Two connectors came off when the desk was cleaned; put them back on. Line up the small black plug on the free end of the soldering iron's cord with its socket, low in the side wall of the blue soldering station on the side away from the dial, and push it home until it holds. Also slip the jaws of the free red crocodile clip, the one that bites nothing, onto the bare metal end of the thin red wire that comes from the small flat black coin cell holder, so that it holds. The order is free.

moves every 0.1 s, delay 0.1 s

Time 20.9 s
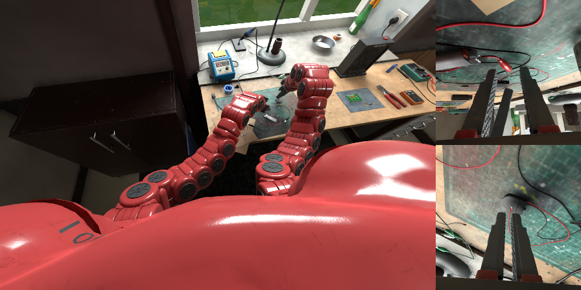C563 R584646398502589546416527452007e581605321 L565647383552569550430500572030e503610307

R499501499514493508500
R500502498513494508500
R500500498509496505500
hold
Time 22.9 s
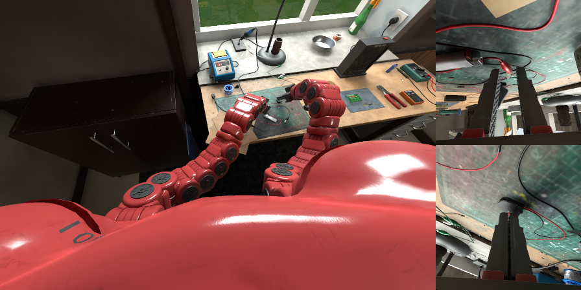C563 R584647398489579560418527450001e590611311 L565648383548569554425500566021e507612304

L499499499500499500500
L500499499500500500479
hold
hold
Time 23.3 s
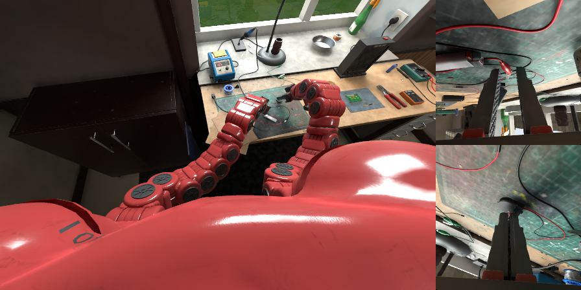C563 R584647398489579560418527450001e590611311 L565648383547569555424500565013e507612304

hold
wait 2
L499498499500500500506
hold
hold
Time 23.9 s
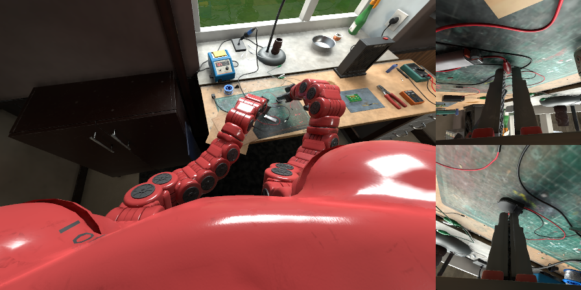C563 R584647398489579560418527450001e590611311 L565648383547569555424500565009e507611304

hold
L500499499
L501500500
L501500501
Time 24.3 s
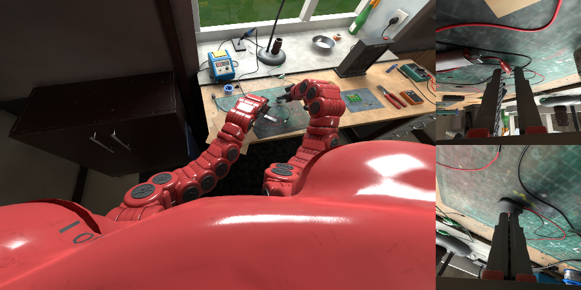C563 R584647398489579560418527450001e590611311 L565648383547569555424500565015e507611304

hold
hold
hold
L499498499500500500485
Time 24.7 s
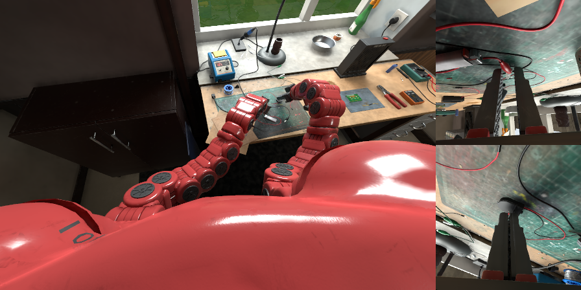C563 R584647398489579560418527450001e590611311 L565649383547569555424500565015e507611305

hold
hold
hold
hold
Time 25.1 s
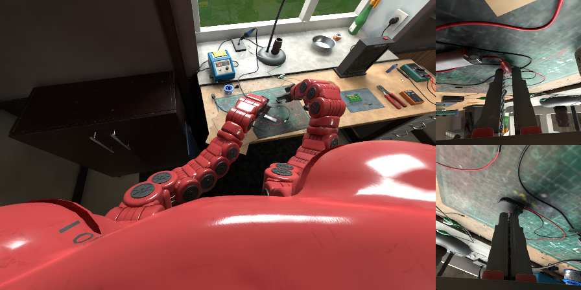C563 R584647398489579560418527450001e590611311 L565649383547569554424500565009e507611305

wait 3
L499498499500500500510
L499498499500500500506
hold
L500499499
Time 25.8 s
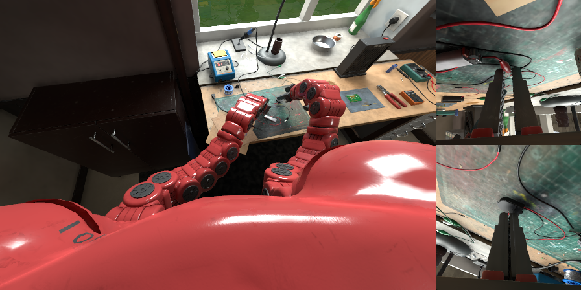C563 R584647398489579560418527450001e590611311 L565648383547570554424500565017e506611305

L500499498501501499500
L499499497502504499500
L498498497502505499500
L499498498501504499500
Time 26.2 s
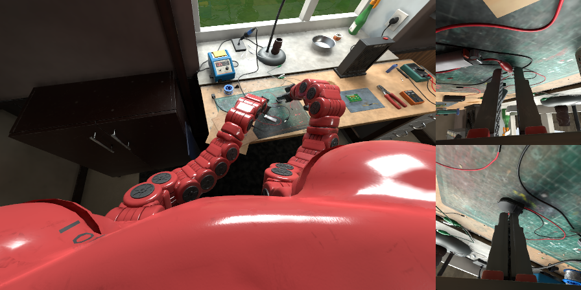C563 R584647398489579560418527450001e590611311 L565649383548569554426500567015e506612304

hold
hold
hold
L499498500500500500485
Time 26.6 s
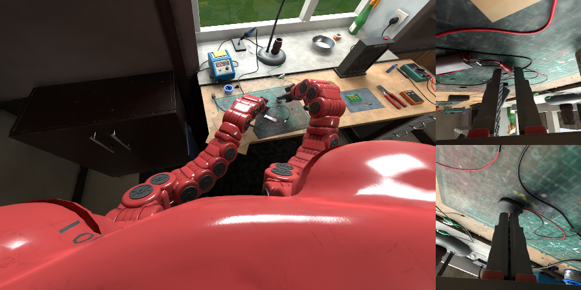C563 R584647398489579560418527450001e590611311 L565649383551568553428500569014e505612304

hold
hold
hold
hold
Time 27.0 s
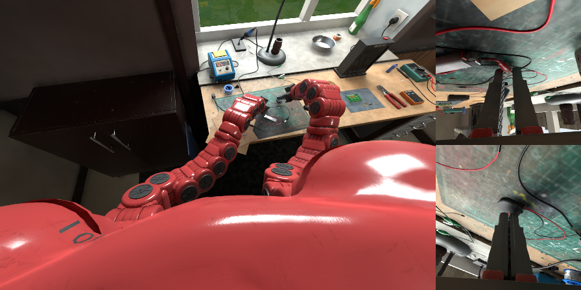C563 R584647398489579560418527450001e590611311 L565648383551568553428500569008e505612305

hold
hold
hold
L499499499500500500511
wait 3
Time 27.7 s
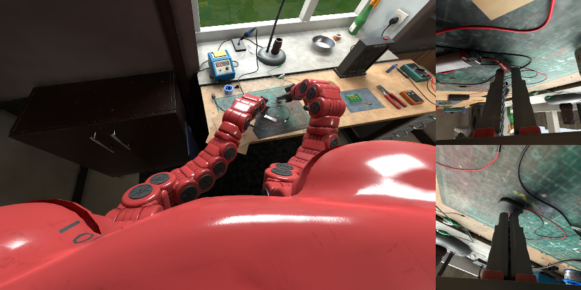C563 R584647398489579560418527450001e590611311 L565648383551568553428500569013e505612305

hold
hold
hold
hold
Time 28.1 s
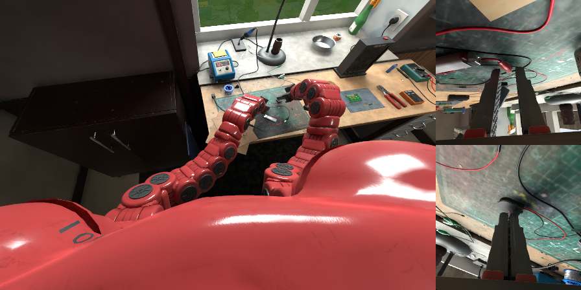C563 R584647398489579560418527450001e590611311 L565648383551568553428500569019e505612305

hold
hold
hold
L498499498500493500500
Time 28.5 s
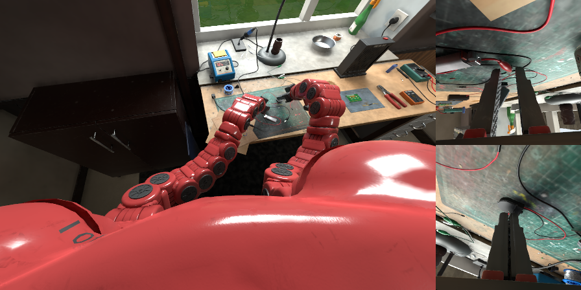C563 R584647398489579560418527450001e590611311 L565648383551568553428500569019e505612305

L497499497500488500500
L498499497500490500500
hold
hold
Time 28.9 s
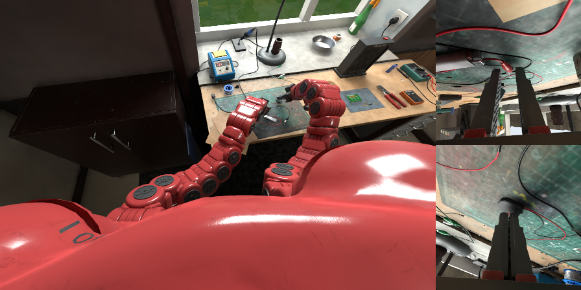C563 R584647398489579560418527450001e589611311 L564649383545568558421500561019e509613301

hold
L499498499501500500481
hold
hold
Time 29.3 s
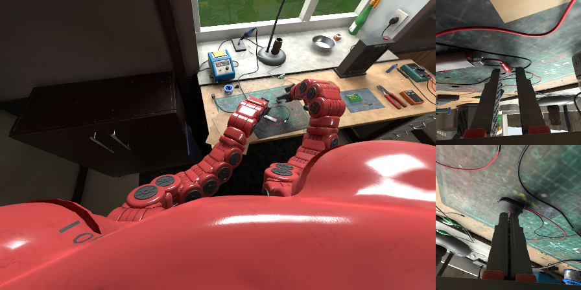C563 R584647398489579560418527450001e590611311 L564649383545568558421500561019e509613301

hold
hold
L500499499
hold
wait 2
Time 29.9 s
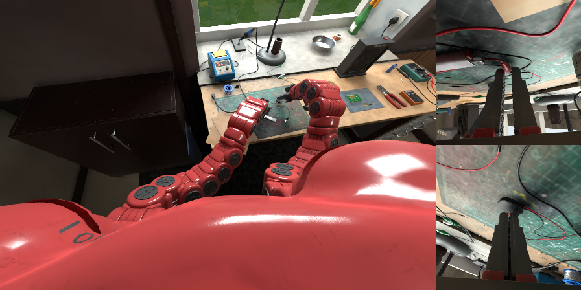C563 R584647398489579560418527450001e590611311 L564648383545568559421500561008e509614300

R500496499 L499497499
R499493499 L499496499
R498490498500500502500 L499494499
R497489497499500505500 L499492499
R495491495498500511500 L499491500
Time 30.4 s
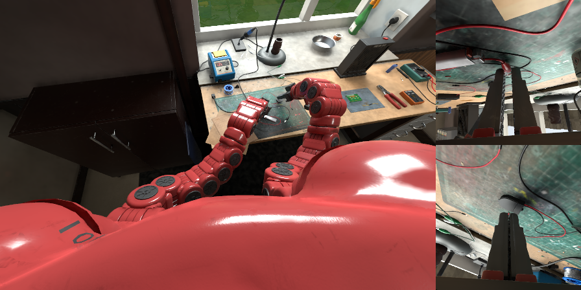C563 R584646398489579560418526450001e590611312 L564648383545568558421500561008e509613300

R493494494497501516500 L500490500
R492496493496501519500 L500492500500503500500
R491497492496500519500 L501493500501507500500
R491498492496500519500 L500494500502510500500
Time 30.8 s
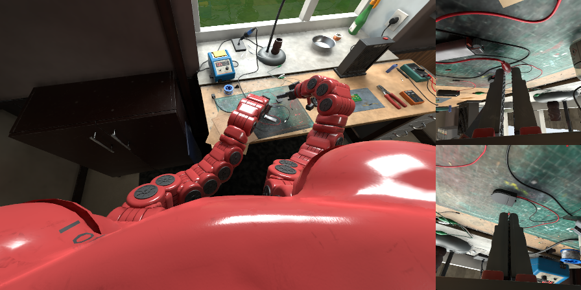C563 R582643396472578557414506450001e594610313 L564645383546568557422500563008e508611302

R491497492496500519500 L501495499503512499500
R492495493496500519500 L500496499503512499500e488503510
R492495492496500519500 L500496500502512499500e487503512
R492496492496501519500 L500496500502512500500e486499515
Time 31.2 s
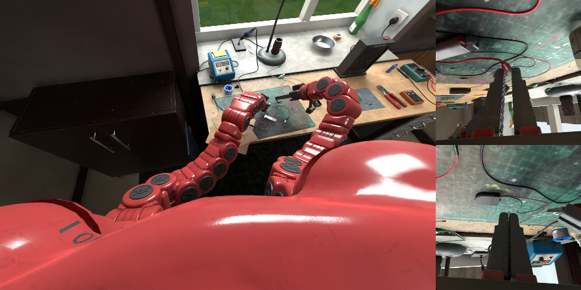C563 R579643394456572553415484450001e597611313 L565644383553566553431498572008e505611304

R492496492496501519500 L501495500502512500500e484495516
R492496492496500520500 L500496499502512500500e483495515
R492496492496500519500 L500497499502512499500e481495516
R492496493496500519500 L500496499502511499500
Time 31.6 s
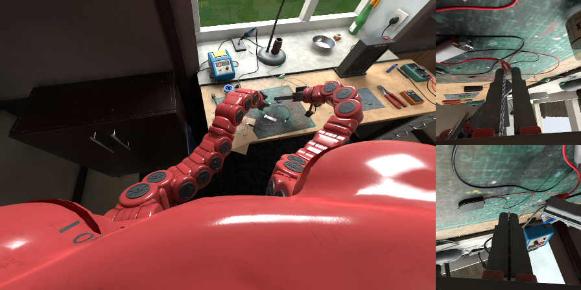C563 R576642391439561550421461452001e600614313 L565642383561565546443496582008e500610309

R492495493496500517500 L500495500503511499500
R491496494497500511500 L500496499502511500500
R491498495 L500497499502510500500
R491498497500500501500 L499497499501508500500
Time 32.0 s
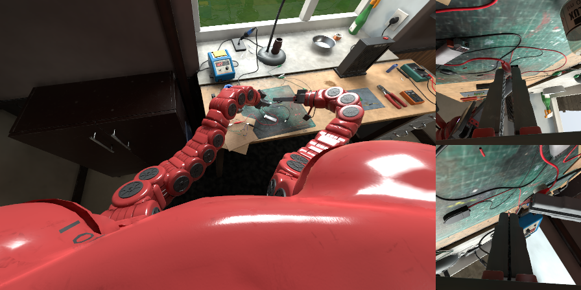C563 R573641389427549547432442455001e602617312 L566641383568563538457493590008e492607316

R494499498 L499497499501506500500
R497499498
hold
hold
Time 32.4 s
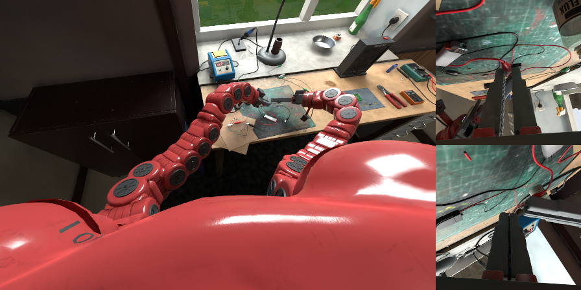C563 R571641388427549547432442455001e602618312 L566641384570563534463492592008e490605319

hold
hold
L501499500
L503499500
L504499500
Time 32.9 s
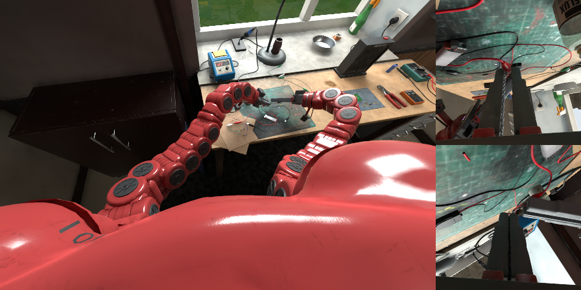C563 R571641388427549547432442455001e602618312 L566641384570563534463492592008e490605320

L503498499
L502498499
hold
L500499499
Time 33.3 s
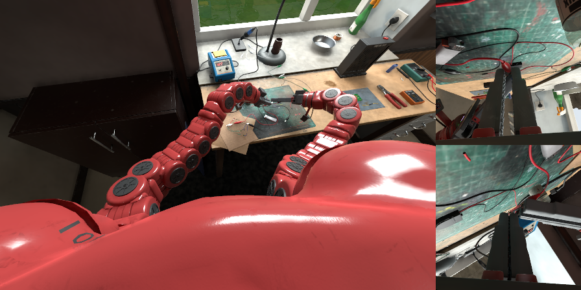C563 R571641388427549547432442455001e602618312 L567641384570563534463492592008e490604320

hold
hold
R499499500499504501500 L500499499
R500499500497507501500
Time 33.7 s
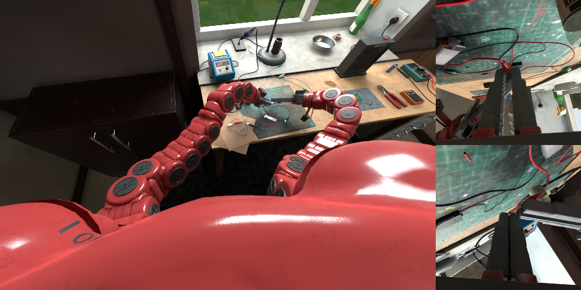C563 R571641388427549548432442455001e602618312 L567641384570563534463492592008e490604320

R500499499496509502500 L501499499
R500498499496509502500 L501499499
L501499499501500499500
hold
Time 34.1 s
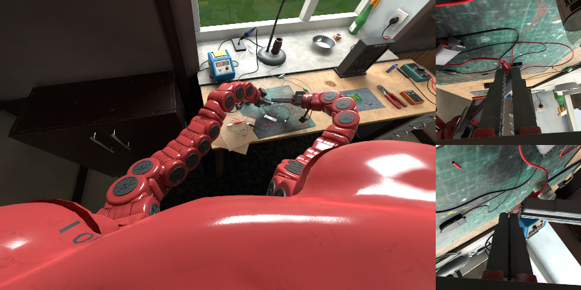C563 R572641388432550554429438467001e601620307 L567641384570563534463492593008e490604320

hold
hold
L501500499
R498498499500500500500
hold
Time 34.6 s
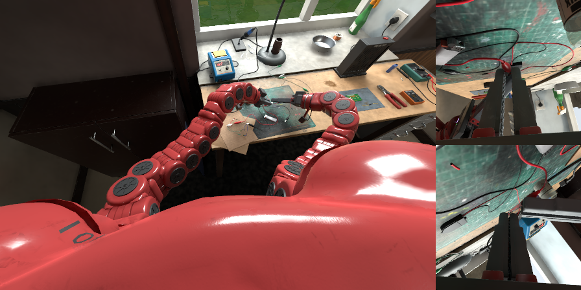C563 R572641388432550554429438467001e601620307 L568641384571562534463492592008e490604320

hold
L501500498
hold
hold
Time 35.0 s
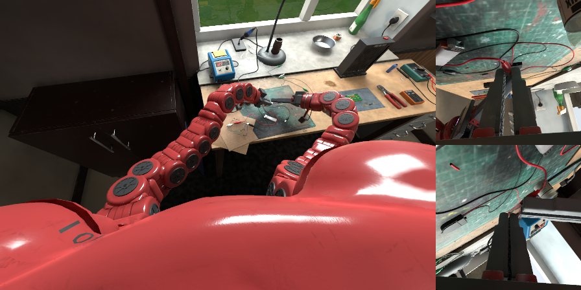C563 R572641388432550554429438467001e601620307 L568641384571562534463492592008e491604320

hold
L502500499
L503499499
hold
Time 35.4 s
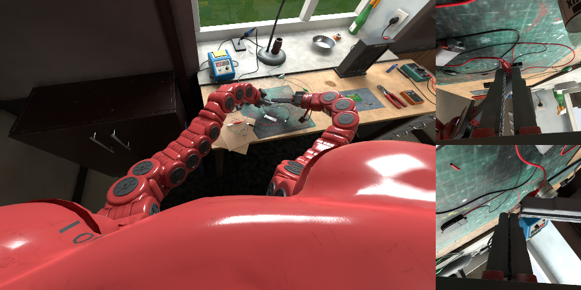C563 R572641389432550554428438468001e601620307 L568642384571562534463492592008e491604320

hold
hold
hold
hold
L502498498
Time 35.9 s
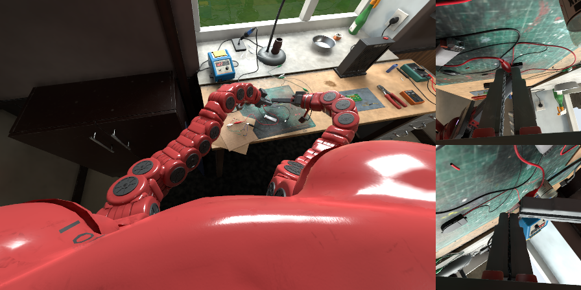C563 R572641388432550554429438467001e601620307 L568642384570562534463492592008e491604320

L502497498
L503497498
hold
hold
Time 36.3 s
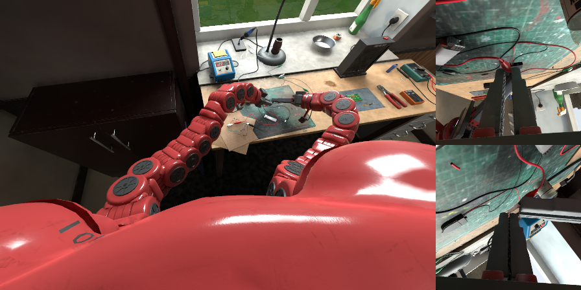C563 R572641388432550554429438467001e601620307 L568641384570563534463492592008e491603320

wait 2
R498498498 L501497499
L500497500
R499499497 L500498501
R499499496 L499498502
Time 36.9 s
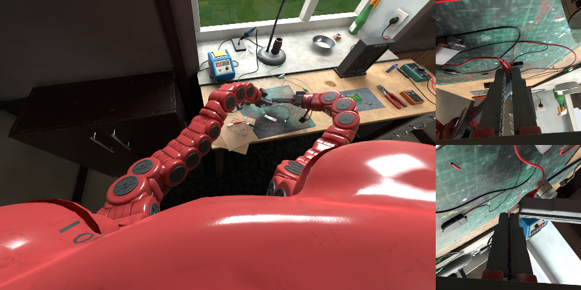C563 R572641388432550554429438467001e601620307 L568641384570563533463492593008e491603321

R500499496 L498498503
R500499496
R500499496 L497498504
hold
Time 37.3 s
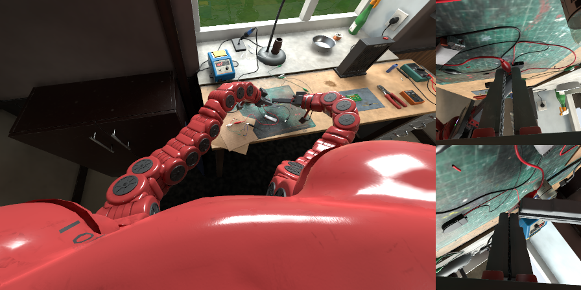C563 R572641388432549554429438467001e601620306 L569641384571563532464493593008e490603322

hold
R500499496
hold
R499499497 L498498503
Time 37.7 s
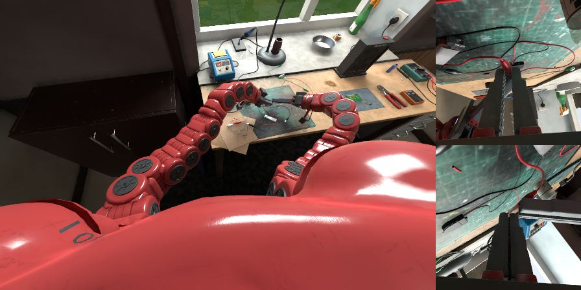C563 R572641388432549554429438467001e601620306 L569641384571563532464493593008e490603322

R498498499 L499498502
R498498500 L499499501
R498498500 L500499499
R497498500
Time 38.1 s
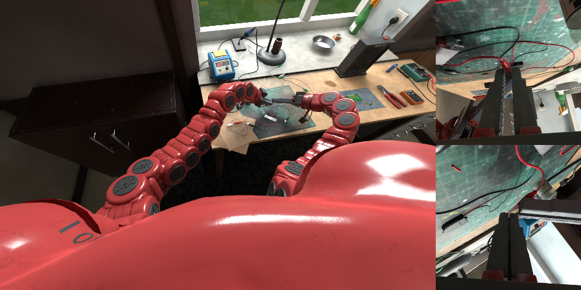C563 R572641388432550554429438467001e601620307 L568641384571562533463492593008e491603321

L501499498
R498497500
hold
hold
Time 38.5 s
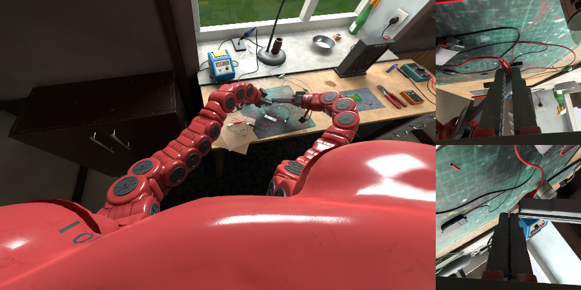C563 R572641388432550554429438467001e601620307 L569641384571562534463492592008e491604320

R498498500
hold
R498498499
R499498498 L500498499
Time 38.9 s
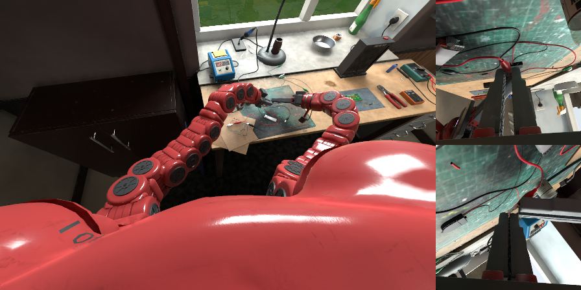C563 R572641388432550554429438467001e601620307 L569642384570562534462492592008e491604320

R499498497 L500498500
R500498497 L499498502
R500499496 L498498503
R500499495 L497498504
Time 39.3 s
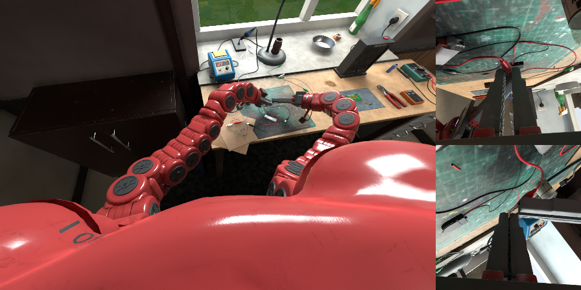C563 R572641388432550554429438467001e601620306 L569641384571562533464492593008e491603321

R500499494 L497498505
R501499494 L497497506
R501499494 L496497507
R501500494
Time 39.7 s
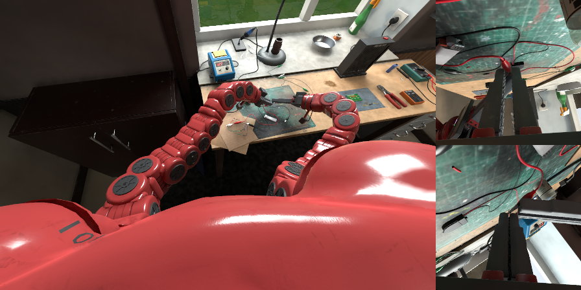C563 R572641388432549555429438467001e601621306 L569641384571563532465493593009e490602322

hold
R501499495
hold
hold
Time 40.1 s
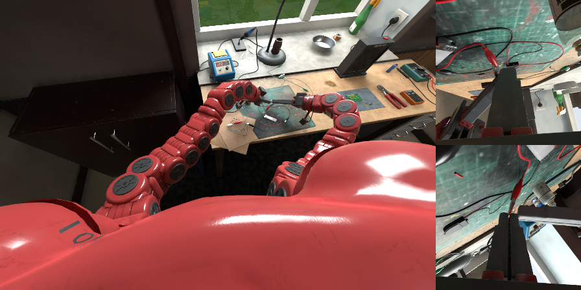C563 R572641386432550554429438467001e602621305 L568641386571562534463492593000e490602323

hold
hold
hold
hold
